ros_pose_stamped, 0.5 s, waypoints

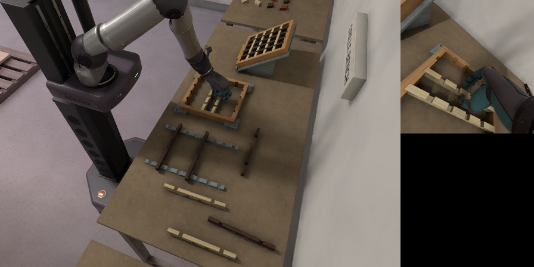R 461 265 831, 4 0 -100, 100 -2 4, 29, tips 15 24 124, 24 68 126, 7 67 125, -9 40 62, -21 38 55. Base. Camera 680 -572 1697, -21 56 -80, 93 36 0
pose: {position: {x: 0.4611, y: 0.2647, z: 0.8315}, orientation: {x: 0.715, y: 0.698, z: 0.015, w: 0.016}}
gripper: {position: 0.0285}
thumb: {thumb_x: 0.0150, thumb_y: 0.0237, thumb_z: 0.1244}
index: {index_x: 0.0238, index_y: 0.0676, index_z: 0.1260}
middle: {middle_x: 0.0070, middle_y: 0.0669, middle_z: 0.1255}
ring: {ring_x: -0.0094, ring_y: 0.0400, ring_z: 0.0625}
little: {little_x: -0.0208, little_y: 0.0377, little_z: 0.0552}
base: {forward: 0.0000, left: 0.0000, turn_left: 0.000}

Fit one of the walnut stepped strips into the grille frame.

pose: {position: {x: 0.5054, y: 0.2162, z: 0.8655}, orientation: {x: 0.716, y: 0.698, z: 0.019, w: 0.015}}
gripper: {position: 0.0323}
thumb: {thumb_x: 0.0149, thumb_y: 0.0233, thumb_z: 0.1243}
index: {index_x: 0.0238, index_y: 0.0709, index_z: 0.1250}
middle: {middle_x: 0.0069, middle_y: 0.0708, middle_z: 0.1253}
ring: {ring_x: -0.0104, ring_y: 0.0400, ring_z: 0.0663}
little: {little_x: -0.0211, little_y: 0.0378, little_z: 0.0572}
base: {forward: 0.0001, left: 0.0004, turn_left: -0.001}
